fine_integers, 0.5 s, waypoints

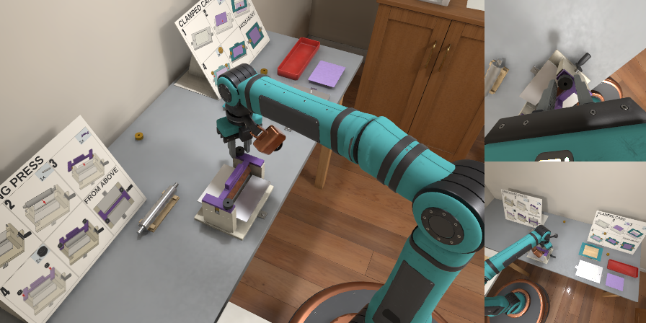R 559 -199 929, 0 0 -100, -57 -82 -1, 34. Camera 176 519 1795, 31 -59 -75, -89 -46 -1
55893,-19864,92923,-29935,9392,-56,3373

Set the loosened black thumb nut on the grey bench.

55894,-19916,92888,-25733,17985,-41,3373
